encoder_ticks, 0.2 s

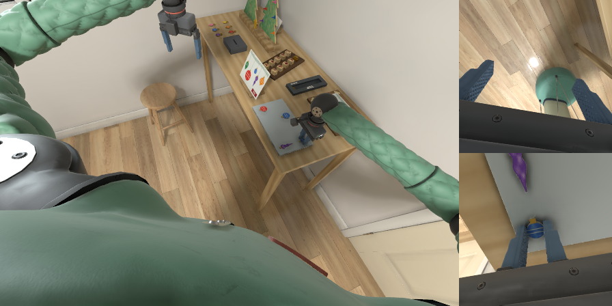R joints 47 36 -68 107 56 -93 -68, 676 -102 26, 0 0 -100, 75 66 0, 22. L joints 65 70 -61 115 84 -98 43, 676 432 308, 0 0 -100, 0 -100 0, 110. Torso joints 798. Base. Head 22 60. Camera 125 28 720, 46 19 -87, 38 -93 0
2584,2461,1274,3266,2687,985,1269,22,2793,2839,1351,3353,3008,930,2533,110,798,0,0,2048,2299,2730

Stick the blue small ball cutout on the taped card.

2589,2461,1281,3267,2693,977,1279,19,2792,2839,1351,3353,3008,930,2533,110,798,0,0,2048,2298,2729
